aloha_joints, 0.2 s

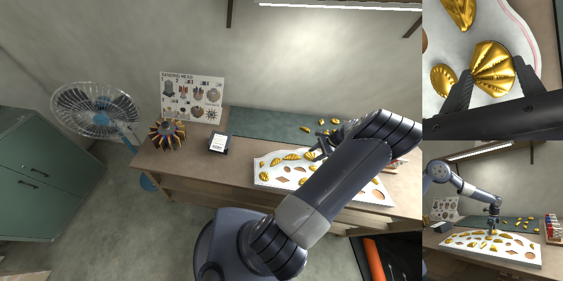R joints 37 59 59 10 69 47, 523 -300 51, 0 21 -98, 100 3 0, 55. Torso joints 538. Base. Camera 15 167 707, 60 12 -79, 19 -98 0
[0.642, 1.030, 1.037, 0.180, 1.207, 0.824, 0.50, 0.538, 0.000, 0.000, 0.000]

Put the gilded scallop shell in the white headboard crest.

[0.643, 1.042, 1.037, 0.180, 1.197, 0.822, 0.46, 0.538, 0.000, 0.000, 0.000]
